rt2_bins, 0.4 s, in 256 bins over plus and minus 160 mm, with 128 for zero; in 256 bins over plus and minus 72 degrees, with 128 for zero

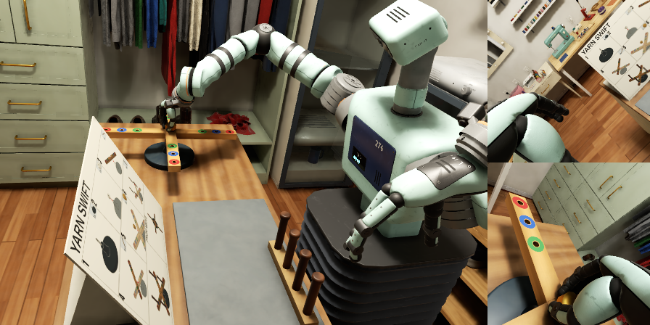R 561 -380 116, 0 -1 -100, 47 -88 1, 15, tips 19 28 103, 19 51 104, 3 61 106. L 383 433 370, 0 0 -100, -100 0 0, 81, tips 13 10 103, 18 -89 104, 3 -90 105. Base. Camera 647 684 626, -27 -83 -50, -96 24 13

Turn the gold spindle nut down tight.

0 127 128 128 128 128 128 187 128 123 129 129 132 129 128 133 129 127 128 128 128 128 128 0 128 128 128 128 128 128 128 128 128 128 128 128
